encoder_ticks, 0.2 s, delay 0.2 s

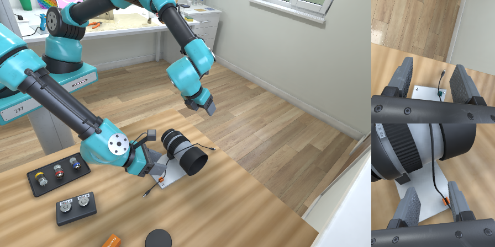R joints 1 57 80 80 24 46, 773 -96 70, 58 61 -54, 77 -63 11, 46. L joints -9 58 64 116 -59 120, 795 169 147, 35 48 -80, 93 -24 26, 60. Camera 994 -454 599, -30 71 -64, 86 49 13
2064,2697,2962,2963,2321,2572,46,1948,2707,2772,3368,1371,3417,60

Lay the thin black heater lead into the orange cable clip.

2067,2597,3140,3129,2319,2301,46,1948,2707,2772,3368,1371,3417,60
